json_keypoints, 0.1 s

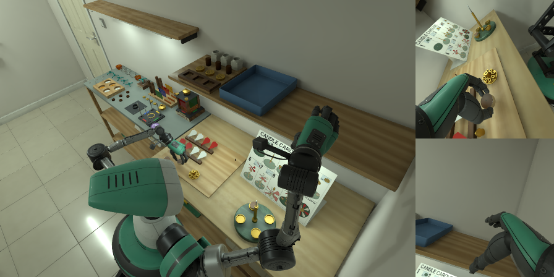R 465 -302 676, 63 44 -64, 73 -5 68, 96, tips 15 -12 123, 21 106 124, 4 106 125, -13 107 122, -28 104 102. L 389 345 69, 0 1 -100, -36 93 1, 33, tips 15 -23 124, 24 -70 125, 6 -71 126, -10 -41 58, -21 -41 52. Base. Camera -23 -514 1133, 43 58 -70, 75 -66 -9
{"right": {"points": [389.7, -355.5, 753.0, 422.8, -299.8, 636.5, 507.3, -305.0, 715.9], "thumb": [15.0, -12.0, 123.1], "index": [21.1, 105.7, 124.2], "middle": [4.0, 106.4, 125.3], "ring": [-12.5, 106.7, 121.6], "little": [-28.2, 104.4, 102.2]}, "left": {"points": [388.3, 344.2, 188.8, 379.0, 369.7, 69.0, 398.1, 320.7, 68.7], "thumb": [14.9, -23.1, 124.2], "index": [24.0, -70.1, 125.4], "middle": [6.5, -71.2, 125.5], "ring": [-10.2, -41.2, 57.7], "little": [-21.5, -41.4, 52.3]}, "base": [0.0, 0.0, 0.000]}

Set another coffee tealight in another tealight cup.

{"right": {"points": [389.6, -356.0, 753.0, 422.8, -300.3, 636.6, 507.3, -305.5, 715.9], "index": [21.1, 105.6, 124.3], "middle": [3.9, 106.3, 125.3], "ring": [-12.6, 106.7, 121.6]}, "left": {"points": [387.5, 307.8, 201.5, 380.8, 326.3, 81.6, 394.8, 291.3, 81.4], "thumb": [15.7, -29.0, 122.7], "index": [23.1, -67.2, 124.3], "middle": [6.5, -68.2, 124.7], "ring": [-10.4, -41.4, 57.6], "little": [-20.7, -40.7, 52.8]}, "base": [0.1, 0.1, 0.000]}
